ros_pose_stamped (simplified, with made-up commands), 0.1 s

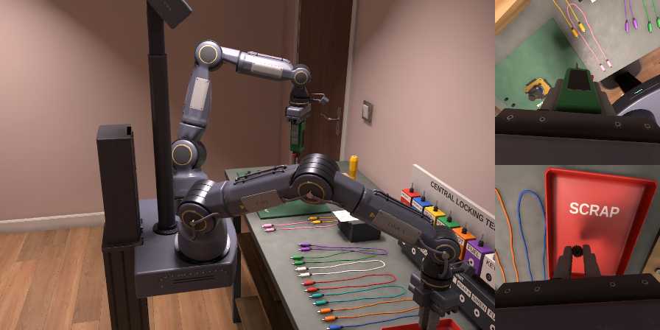R 547 -530 66, 0 0 -100, 17 -99 0, 16. L 449 185 311, 0 0 -100, -64 -77 0, 42. Base. Camera -77 -1324 830, 21 91 -36, 98 -22 1
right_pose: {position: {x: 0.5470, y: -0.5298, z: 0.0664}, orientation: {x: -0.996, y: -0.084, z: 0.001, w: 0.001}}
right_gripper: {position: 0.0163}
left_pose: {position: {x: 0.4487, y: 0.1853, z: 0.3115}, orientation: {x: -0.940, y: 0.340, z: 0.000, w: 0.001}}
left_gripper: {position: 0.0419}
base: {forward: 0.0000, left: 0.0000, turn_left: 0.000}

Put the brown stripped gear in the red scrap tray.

right_pose: {position: {x: 0.5445, y: -0.5326, z: 0.0603}, orientation: {x: -0.996, y: -0.084, z: 0.001, w: 0.000}}
right_gripper: {position: 0.0000}
left_pose: {position: {x: 0.4487, y: 0.1853, z: 0.3124}, orientation: {x: -0.940, y: 0.340, z: -0.001, w: 0.001}}
left_gripper: {position: 0.0318}
